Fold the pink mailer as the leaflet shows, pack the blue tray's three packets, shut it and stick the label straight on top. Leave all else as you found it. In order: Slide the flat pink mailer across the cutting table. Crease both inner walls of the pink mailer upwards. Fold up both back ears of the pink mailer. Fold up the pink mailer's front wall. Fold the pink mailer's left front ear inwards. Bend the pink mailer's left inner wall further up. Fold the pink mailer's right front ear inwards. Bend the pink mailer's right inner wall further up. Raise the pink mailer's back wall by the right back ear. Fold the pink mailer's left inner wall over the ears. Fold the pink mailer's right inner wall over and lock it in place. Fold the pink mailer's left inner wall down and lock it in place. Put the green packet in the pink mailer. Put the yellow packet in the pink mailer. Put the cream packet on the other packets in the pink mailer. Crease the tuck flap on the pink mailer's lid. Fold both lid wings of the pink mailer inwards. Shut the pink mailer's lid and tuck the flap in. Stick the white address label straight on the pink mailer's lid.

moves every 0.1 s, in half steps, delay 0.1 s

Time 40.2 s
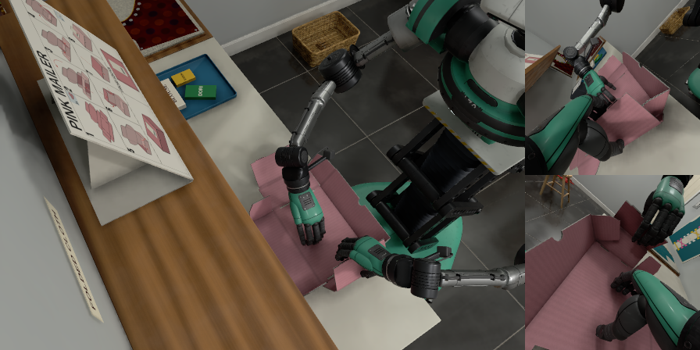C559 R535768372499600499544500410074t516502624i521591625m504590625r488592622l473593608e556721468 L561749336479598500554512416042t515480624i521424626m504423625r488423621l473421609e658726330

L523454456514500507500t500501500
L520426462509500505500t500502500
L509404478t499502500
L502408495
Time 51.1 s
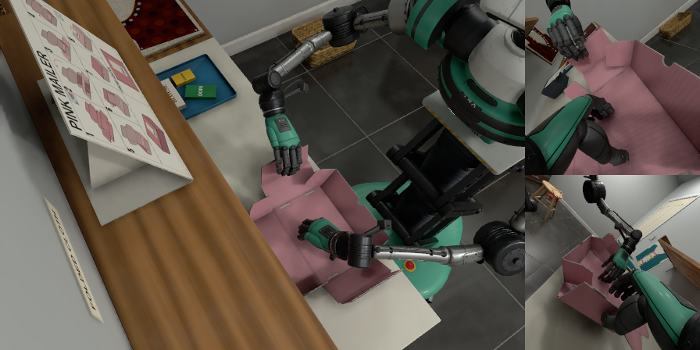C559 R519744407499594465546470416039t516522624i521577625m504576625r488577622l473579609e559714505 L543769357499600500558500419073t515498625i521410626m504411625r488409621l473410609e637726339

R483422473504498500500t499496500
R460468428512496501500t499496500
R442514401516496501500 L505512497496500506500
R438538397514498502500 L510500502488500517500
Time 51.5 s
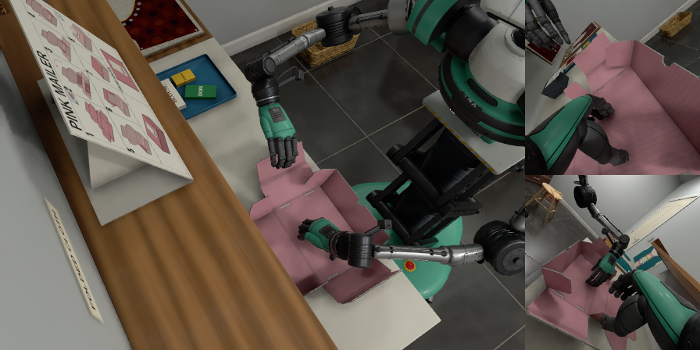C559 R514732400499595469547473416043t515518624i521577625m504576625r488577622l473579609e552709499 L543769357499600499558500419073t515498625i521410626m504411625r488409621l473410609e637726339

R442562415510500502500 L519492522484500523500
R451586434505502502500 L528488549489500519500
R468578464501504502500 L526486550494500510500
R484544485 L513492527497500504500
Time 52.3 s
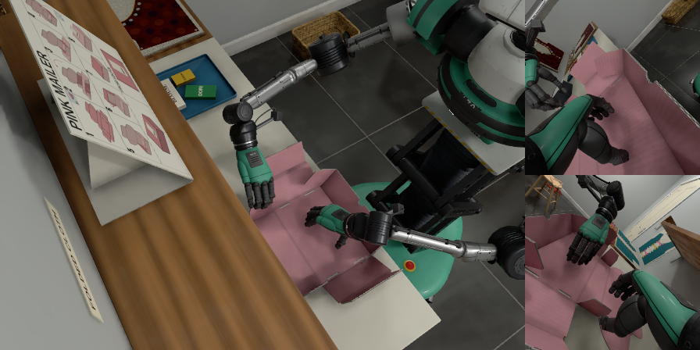C559 R502748383498597475547479414044t515518624i521577625m504576625r488577622l473579609e547710472 L547767365486599490558500419074t515498625i521408626m504409625r488409621l473410609e647731339

hold
L503498501
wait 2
R500504500i500499500m500499500l500499500
R498528492503500501500t500505500i500495500m500495500r500495500l500495500 Lt500501500i500498500m500499500r500498501l499496499
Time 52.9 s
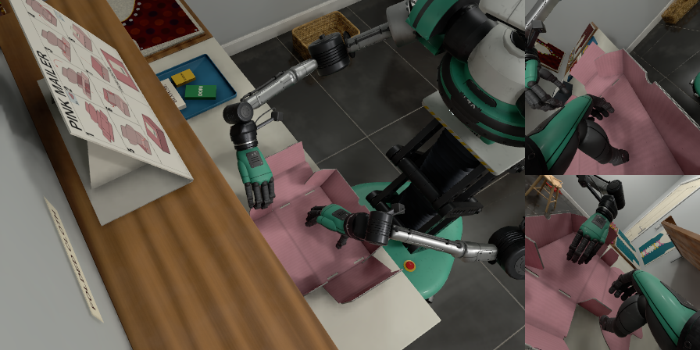C559 R502748383498597475547479414044t515518624i521577625m504576625r488577622l473579609e547710472 L548767365486599490558500419075t515498625i521408626m504409625r488409621l473410609e647731339

R499554485m500495500l500495500 Lt500507500i500493500m500493501r500493501l499491496
R500558482i500495500m500495500r500495500l500495500 Lt500512499i500488499m500487500r500487500l500491496
R500546487t500503500i500495500m500495500r500495500l500495500 Lt500511498i500493499m500487499r500490499l500490495
R499524494t500503500i500495500m500495500r500495500l500495500 Li500494498m500492499r500492499
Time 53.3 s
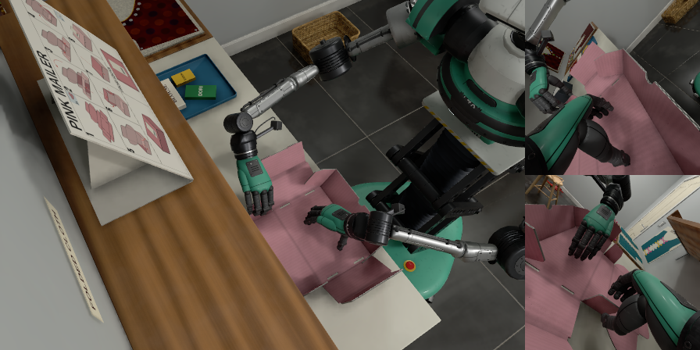C559 R502756381498597476547480414034t515522624i521571625m504571625r488572622l472574609e548711468 L548767365486599490558500419090t515506625i521400626m504402626r488401622l472402606e647731339

R499510498t500503500i500495500m500495500r500495500l500495500 L500500500t500503499i500497499l500496498
Rt500503500i500495500m500495500r500495500l500495500 L501510502
Rt500504500i500495500m500495500r500495500l500495500 L501520502
Ri500495500m500495500r500495500l500495500 L501524502
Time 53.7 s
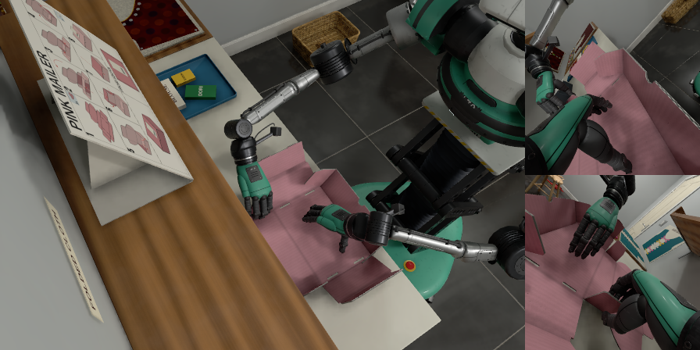C559 R501760380497597476547480414025t515525624i521565625m504565625r488565622l472567609e549712467 L548767365486599490558500419096t515512623i521394624m504394625r488394621l472396602e647731339

Rt499504500i500495500m500495500r500495500l500495500 L498522501
Rt499504500i500495500m500495500r500495500l500495500
Rt500504500i500494500m500495500r500495500l500495500 Lm500499501
Rt500504500i500494500m500494500r500495500l500495500 Lm500498501
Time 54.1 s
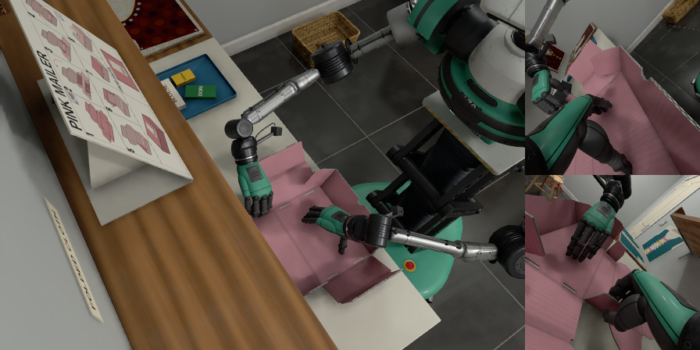C559 R502759380497597476547480414014t515530624i521559626m504558626r488559622l472561609e549712467 L547770365485598491558501419096t514513623i521394624m504395625r488394621l472396602e648731340

Rt500504500i500494500m500494500r500495500l500495500 Lt501498501
Rt500504500i500495499r500495500l500495500
Rt500505500 Lm500497501
Rt500503500i500499500
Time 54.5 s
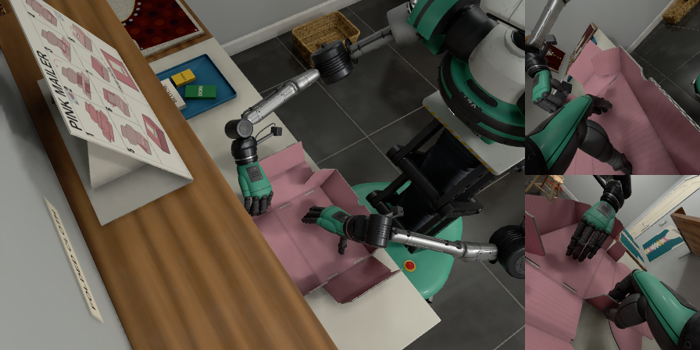C559 R502759380497597476547480414002t515534624i521552626m504552626r488553622l472554609e549712467 L547770365485598491558502419096t515513623i521395624m504395625r488394621l472396602e648731340

R500500500t501507498i500496499m500497498r500495500l501496500
R511492504501498502500t502514495i499492497m500495497r500497499 Lt501498501m501496500
R521484508502496504500t502520492i499490495m500494496r501496498
R527482511501496506500i499491496m500495497r501495498e503504543 Li500499499
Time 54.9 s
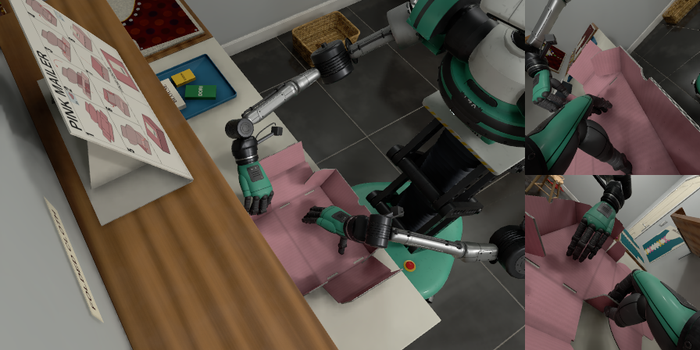C559 R502759380497597476547480414000t515536624i521549625m504550625r487550623l472550609e549712468 L547770365484598491558502419096t515513623i521394624m504395626r488394621l472396602e648731340

R532482511500496509500t503520492i499491496m501494498r501496498 L502516499496500497500t501498501m499496500
R535482512498498510500 Li500501500
R537486513497498512500 Lt501498501i500504502
R537492513494498516500i500490496m500495498r500498499 Li499506502m498502501
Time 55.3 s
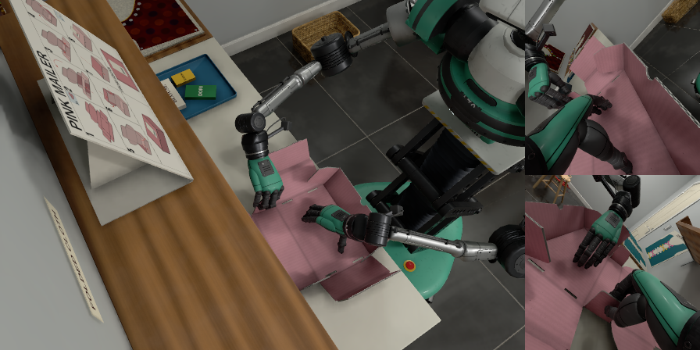C559 R508756383491597476551484415000t514536624i520549625m505549625r488549622l473549609e550714477 L547769366484598491558501418096t515512623i521394623m505389625r488394621l472396602e648731340

R539496513492496519500 Lm498504501
R542502513490498520500 Lm498505501
R542508513488498521500 Li498506502m499505501
R542516513486498522500 Lt499496501i498507502
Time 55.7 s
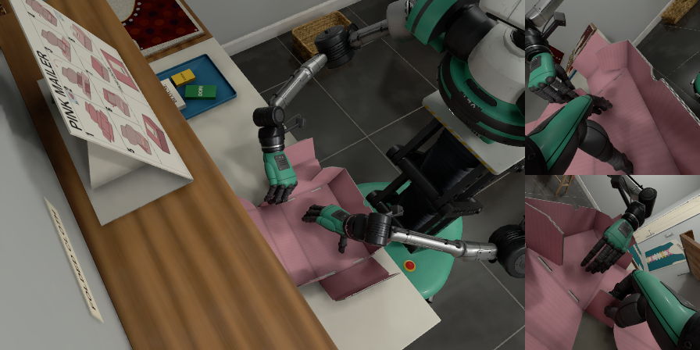C559 R514756386478593471554487417000t514536624i522550625m504548625r488548621l473549609e554716488 L547770366485598491557501418096t516514623i522395624m503391625r488394621l472396602e648731340

R539524517483498526500 Li499508502m500504501
R536532516482498526500t507521492m500497498 Li499509502
R534538515482498526500 Lm501504501
R522534509488498517500 Lt499494502i499510503
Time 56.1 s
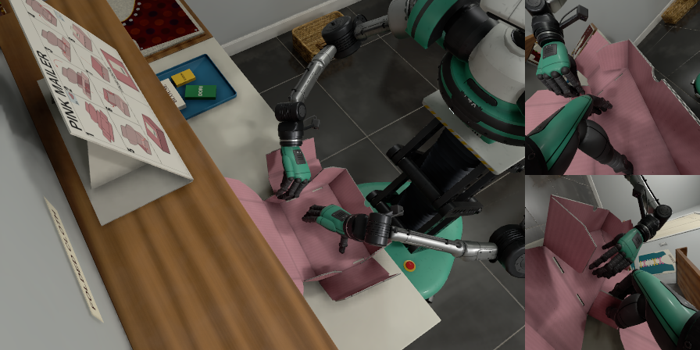C559 R520757389461583460556487418000t511536624i522550625m504548625r488548621l473549609e560719500 L548770366484598491558502418096t516514622i521396625m503392625r488394621l472396602e648731340

Rt506520493m500496497
Li500511502m501504500
R500520496 Lt499494502i500510502m502504500
Li500509502
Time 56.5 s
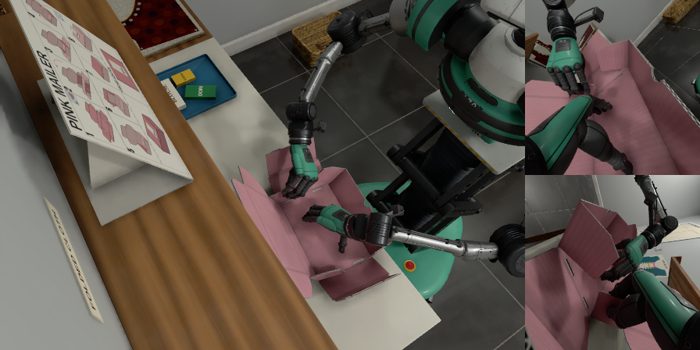C559 R523759390454577455557487419000t510536623i522550625m503549624r488548621l473549609e564720505 L548770366484598491558502418096t515513623i520397625m503393625r488394621l472396602e648731340

R501518497503502496500t506518494i498490496m501496498 L498518492i500510502
R501514502502510499500t506517495m501496499 L498520492t499494502
R504510503503516501500t506515496i498491497m501497499 L498522492i500511503
R504506505503518501500 Lt499493502i500512503
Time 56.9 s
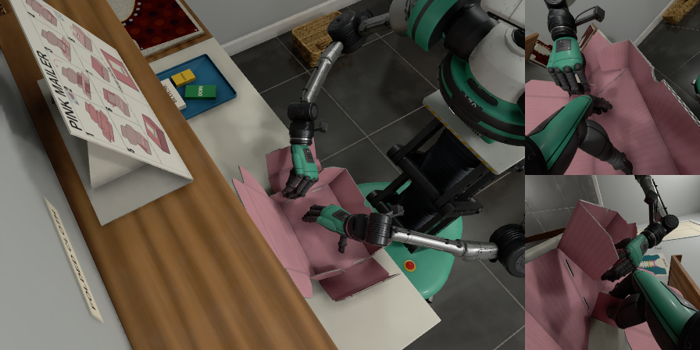C559 R523759390453577457555488417000t510536623i521551625m504549625r487549621l473549609e564720505 L548770366484598491558502418096t515513623i521397625m504395625r488394621l472396602e648731340

R504506505500514500500t507514496 Lm500501501
R507508506498508501500i500493497 Li500511502
R510510506497502504500i500494498
R512510506497500504500i500495498 Lt499492502m499500500
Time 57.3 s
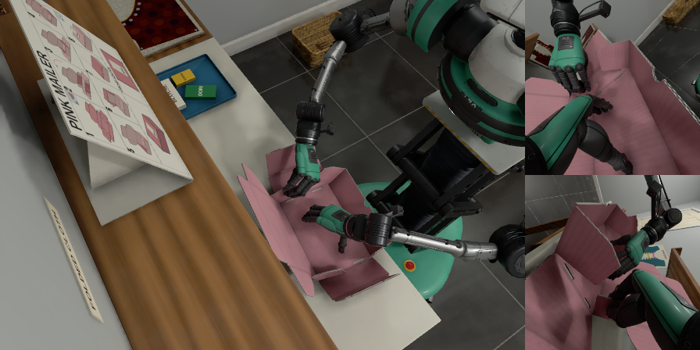C559 R524759391447576462547489412000t510535624i520549625m504549625r487550622l473549609e566720507 L547770366484598491558502418096t516514623i521398625m505395625r488394621l472396602e648731340

R512510506497498504500i500496498 Lm499499500
R512512506497498504500
R510512506497498504500 Lm500499500
R512514506496498502500 Lt498492502i500511502
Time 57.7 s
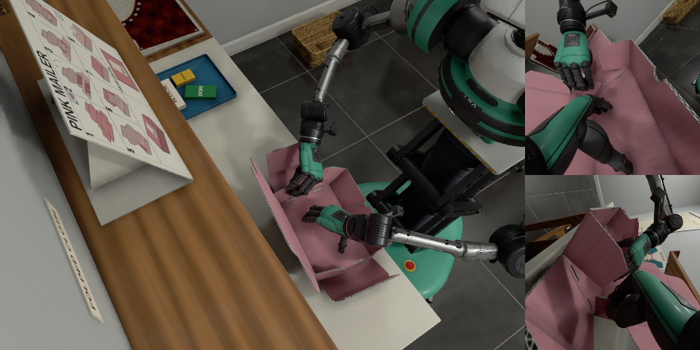C559 R525760393445573460548488413000t510535624i521548625m504549625r487549621l473549609e568720510 L547769366484598491558502419096t516513623i521398625m504395626r488394621l472396602e648731340

R509512505
R506510504500500500500 Lt498491502
Ri499498499 Li501511503m500499500
hold
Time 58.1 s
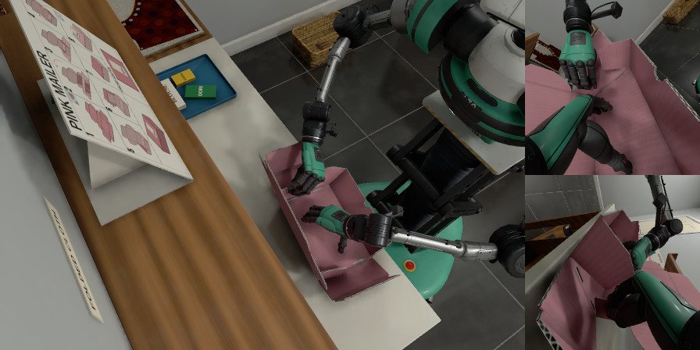C559 R527761394443571458549487414000t510535624i521548625m504549625r487550621l473549609e569720511 L547769366484598491558502419096t515512623i520400625m504394626r488394621l472396602e648731340

Li501509502
hold
Li502508502
Li502508502
Lt499493501
Lt498494501
Lt498495500i502507501
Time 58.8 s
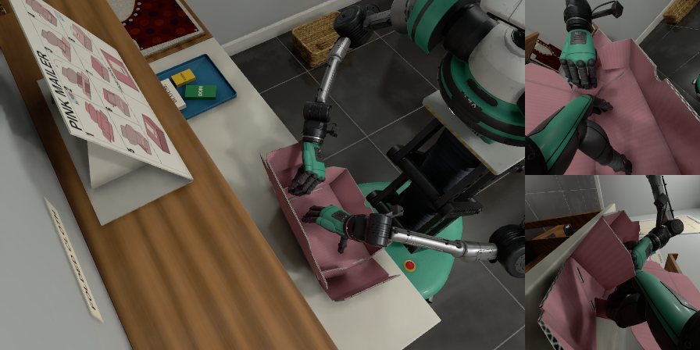C559 R527761394443571458549488413000t510535624i520548625m504549625r487550621l473549609e569720511 L547769365484598491558502419096t515512623i520399626m504394626r488394621l472396602e648731340

Lt498496500
Rm500498499l499500500 Li502507501
Lt499495501i502508502
Lt499496501
Li502509502
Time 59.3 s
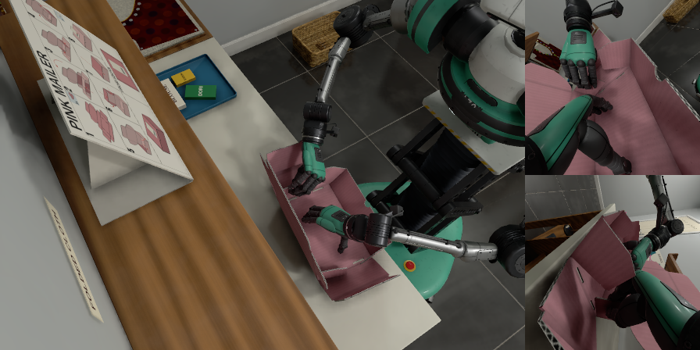C559 R527761394443571458549488413000t510535624i520548625m504549625r487550621l472549609e569720511 L547769365484598491558502419096t514512622i521399625m504394626r488394621l472396602e648731340

Li502510502
hold
hold
hold
Lt500496501
hold
hold
hold
Lt500495501i501510502
hold
hold
hold
Lt501496501
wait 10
Lt501496501
hold
hold
Rt507522492i500496498m500497498r501496498l501500500 Lt501493502i501512503m500503500r500503500l500502501
Rt509532485i500490495m501494496r501495498
Rt509537482i499487494m501492496r501495497
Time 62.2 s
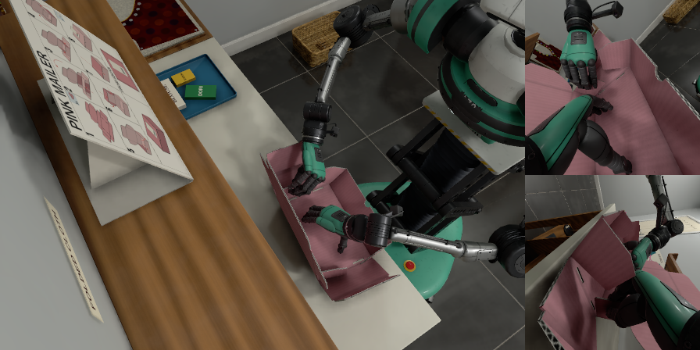C559 R527761394443571458549488413000t510535624i521548625m504549625r487549621l472549609e569720511 L547769365484598491558502419096t515512622i521400626m504395626r488395621l472397603e648731340

Rt509538481i498486494m501491496
Ri497488495m500491496
R504506500502500495500 Li501510502
R507508501504498494500i498487494l501498499 Li502509502
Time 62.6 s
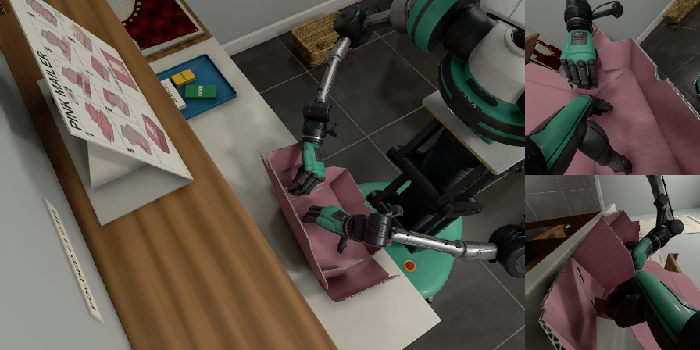C559 R527761394443571458548488413000t510536624i521548625m503549625r487550621l472549609e569720512 L547769366484598491558502419096t515512623i521400626m504396626r488397621l472398603e648731340

R507510501503498492500
R510512502503500492500 Li501508502
R510512502505500491500
R512512501505500491500 L507508497498504496500i501507501
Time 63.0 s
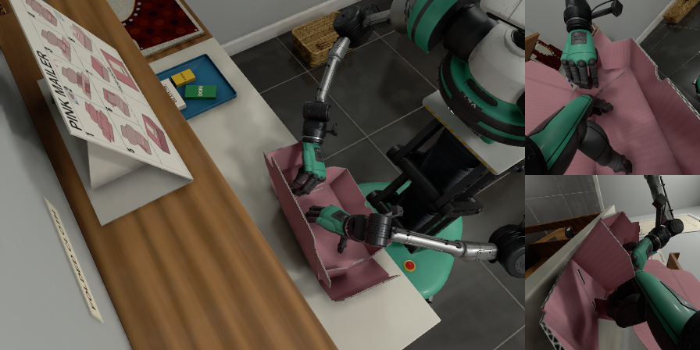C559 R528762394446573459548487413000t509536624i520548625m502548625r487549621l472549609e569719511 L547769365484598491558502419096t515512623i521400626m504396626r488397621l472398603e648731340

Rt511538481i499486494m503492496r501496498l501500500 L516462497498514496500i501506501
L526414490501516497500
L529380473508502498500t500500501i500494499
Rm501490495 L535378452518484496500t500503500i500488497
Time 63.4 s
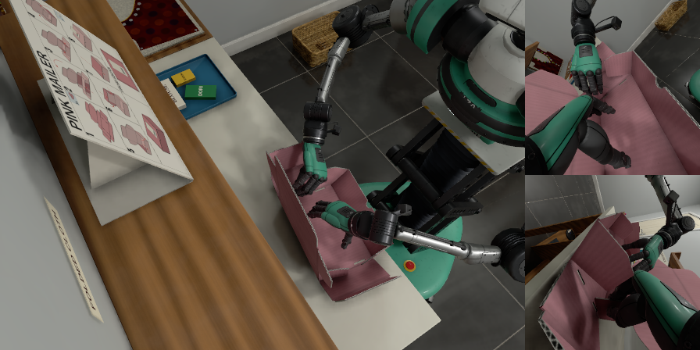C559 R529762394447575460548487413000t509536624i520548625m505548625r487549621l471549609e569720511 L550759364485599493552502415087t516505624i522410628m504396626r488397621l472398603e648729337

L539384437526470494500i499488497
Rm499489494r501496498l502498499 L544398429528462493500t500502500
R501512502t512537481m498488493 L556428418526452494500
L568456410522444494500
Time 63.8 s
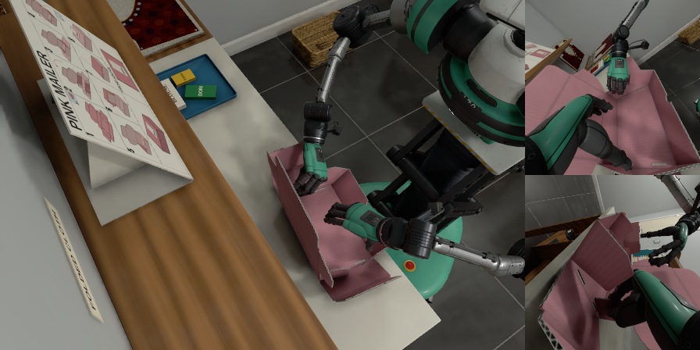C559 R529762394447575460548487413000t509536624i520548625m507548626r488549620l471549609e569719511 L558737352488599507569513429096t515509624i521398625m504396626r488397621l472398603e653725330

Rm499489493r501497499 L577476406521440492500e603500489
Rm502492495 L574484410519438493500e602500501
L568494419520438495500
Rt512537481m500489493r500496498l503499500 L559500432518440496500
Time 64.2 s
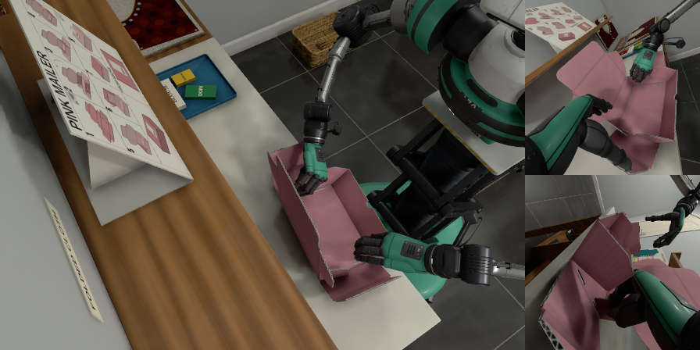C559 R529762394447575460548487413000t509536624i520548625m505548626r488550621l471549609e569719511 L573731335486598515592518466096t515509624i521397625m504396626r488397621l472398603e673725328

L548508446519440498500
Rm501490494l504498499 L539514457520440500500
Rm503492496 L533520467521440501500
L529526473521440503500e541534564
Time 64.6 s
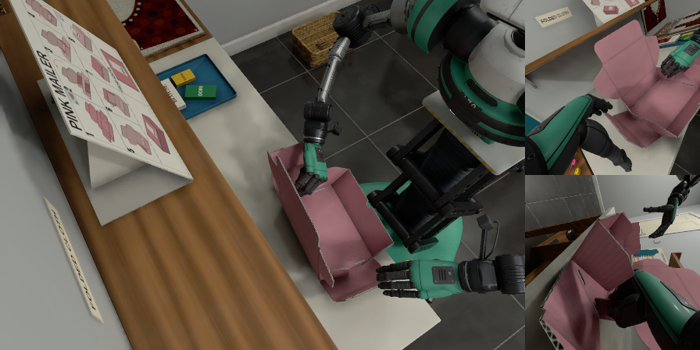C559 R529762394448575460548487413000t509536624i520548625m502548625r487549621l472550609e569719511 L583733325479595521598520509096t515509624i521397625m504396626r488397621l472398603e688726333

L528534480528444507500
Rm500488493r501497499l502498499 L526544490535450512500
L522558505540460519500
L518576520542470522500
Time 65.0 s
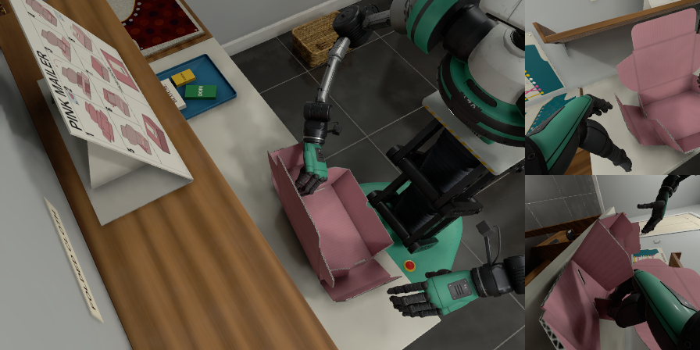C559 R529762394447575460548487413000t509536624i520548625m506548626r488550621l472550609e569720511 L588740322463588530585519548096t515509624i521397625m504396626r488397621l472398603e696733348

L507600530534480520500
L497602532522490514500
L493568523510496506500
hold
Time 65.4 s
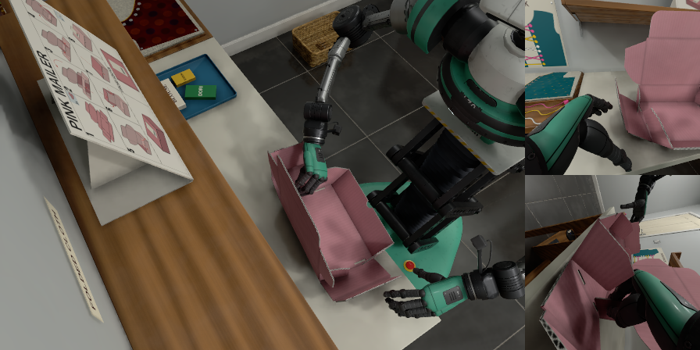C559 R529762394447575460548487413000t509536624i520548625m505548626r488550621l472550609e569720511 L588758328449575542576518562096t515509624i521397625m504396626r488397621l472398603e701738368

hold
Rt513537481i499486494m500488492l503498499
hold
Ri499488495m500488493
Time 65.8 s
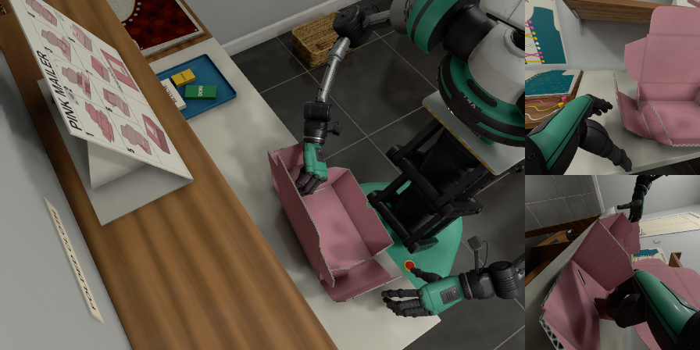C559 R529762394447575460548487413000t510536624i522548625m504548625r488550621l472550609e569720511 L588759329448575542576518563096t515509624i521397625m504396626r488397621l472398603e701738370

Ri497492497m501491495l502499499
Ri495494497m501490494
hold
Rt513537481i497488495m502491495r500496498l502499500
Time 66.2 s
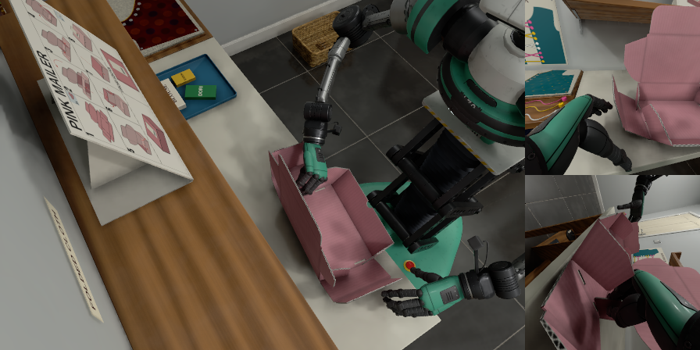C559 R529762394448575460548487413000t510537624i521549625m502549625r488550621l472551609e569720511 L588759329448575541576518563096t515509624i521397625m504396626r488397621l472398603e701738369

Ri498486494
Le510492489
Ri497490496m502489494l501498499 Le530476460
Ri494493497 Le544460433
Le546450423
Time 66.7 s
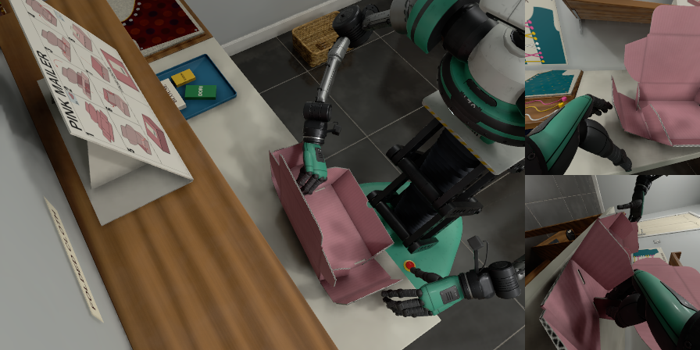C559 R529762394448575460548487413000t511537624i525548625m503549626r487550621l473551609e569719511 L588759329448575541576518563096t515509624i521397625m504396626r488397621l472398603e703736366

Ri497487495m503491495 Le539446424
Ri498485493 Le531442426
Ri497486494m503490494l501499500 Le523440427
Ri497487494m502488493 L498500501e516440431
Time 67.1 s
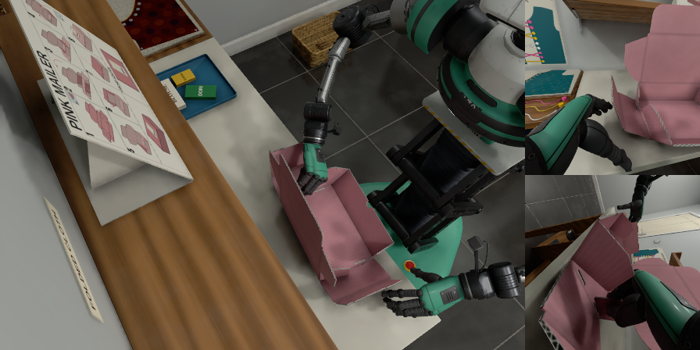C559 R529762394448575460548487413000t511537624i523550625m503549626r487550621l473551609e569720511 L588759328449575541576518563096t515509624i521397625m504396626r488397621l472398603e711725351

Ri497485493m502487492 Le509442436
Ri495487494m500485491l500498499 Le504444443
Ri495488495 L501500502e500446449
Ri498484493m501487492 Le497452455
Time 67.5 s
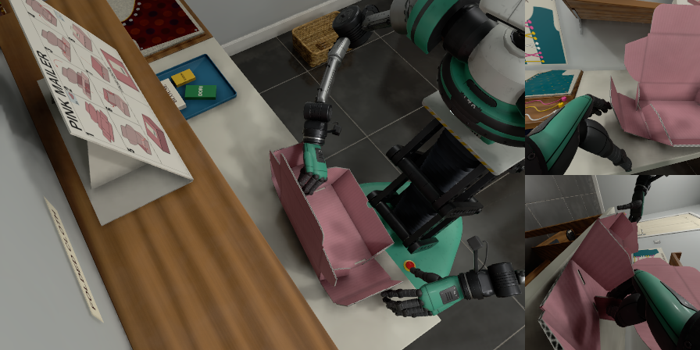C559 R529762394448575460548487413000t511538624i521550626m504549626r487550621l473551609e569720511 L588759328448575541576518563096t515509624i521397625m504396626r488397621l472398603e714714338

Ri499482492m501486491 Le495458461
Ri497484493m501485491 Le493462466
Le491466471
Ri497485493m502487492 L494504512
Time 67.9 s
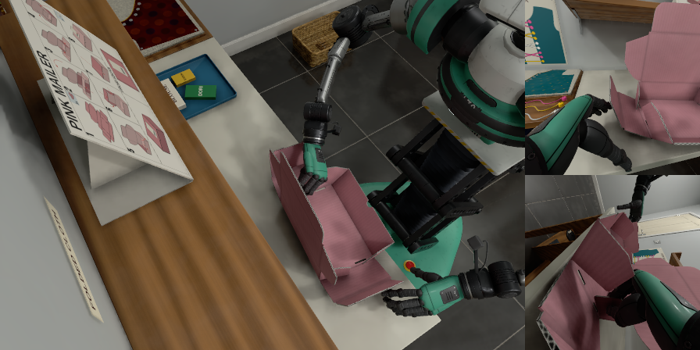C559 R529762394448575460548487413000t512538624i523550626m504549626r487550621l472551609e569720511 L588759329448575541576518563096t515509624i521397625m504396626r488397621l472398603e713705330

Ri495487494m502488493 L488512530503502501500
Rt511535481i497485493 L483502543493500499500e497550532
Ri500481491m502487492 L481482544478496495500e501566553
Ri501480491m501485491 L482468542466492489500e498576567
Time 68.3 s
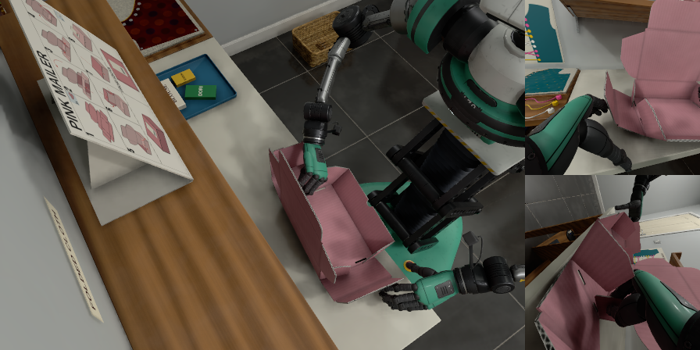C559 R529762394448575460548487413000t511538623i517551625m505550626r487550621l472551609e569719511 L587760333449576541576518562096t515509624i520397625m504397626r488397621l472398603e712708331

Rt510535482i500482492 L483468539461490487500i501501500
Ri498485493 L487476537463488493500
Rm502487492 L491484533463486502500
Ri499483492 L497490530465482510500
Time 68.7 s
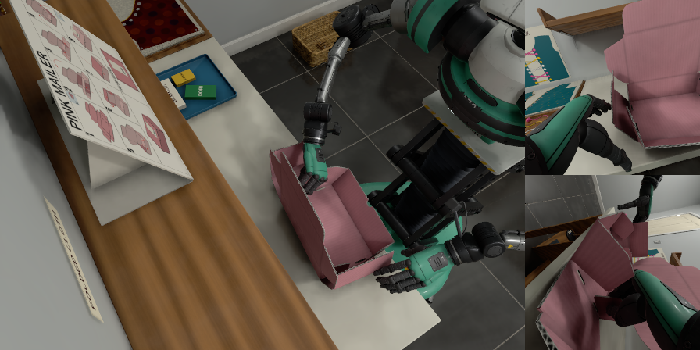C559 R529762394448575460548487413000t512538624i520550626m503549626r487550621l472551609e569719511 L583755340452586518574528561096t515509624i520399626m504396626r488397621l472398603e710723345

Ri501480491m502486492l501499500 L498492529467480515500i502496499
Rt510534482m501485491 L500496529468480517500i502495498
Ri498483493 L499496525466482516500i501495498
L499498525465482514500i501496499e491510630
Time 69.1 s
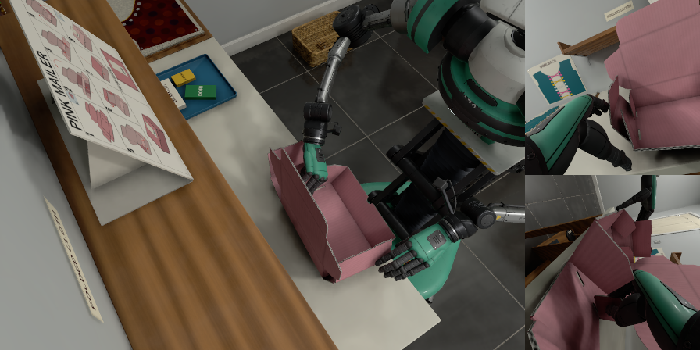C559 R529762394448575460548487413000t512538624i522550626m504549626r487550621l473550609e569719511 L583753346444582491562549561096t515509624i521398626m504396626r488397621l472398603e709733369

L497498526465484514500e488502605
L490500525471494505500i501496498e487504548
L478502519483508488500e485512478
L473502508495518476500i500498499e480518416
